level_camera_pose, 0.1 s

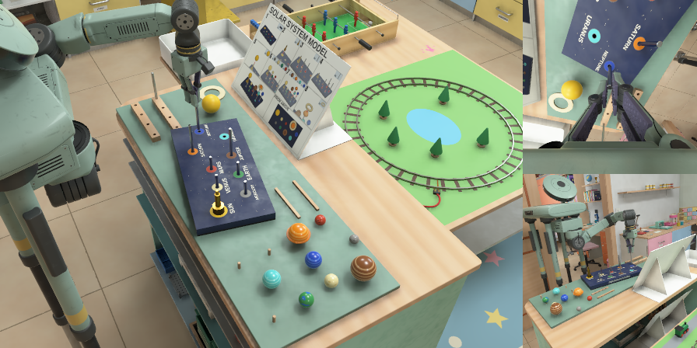R -190 873 1229, 0 100 0, -70 0 -72, 6. Base. Camera 1029, 0 69 73, 100 0 0
R453718557500600500430500428006 B500500500

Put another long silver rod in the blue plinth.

R453718557500600500430500428000
